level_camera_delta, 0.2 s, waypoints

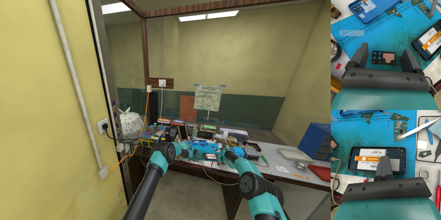R 471 749 768, -10 56 82, 99 -1 12, 0. L 270 747 856, 63 57 53, 65 0 -76, 80. Camera 780, 0 37 93, 100 0 0

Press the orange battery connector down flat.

R499494499500500500501 L500500501
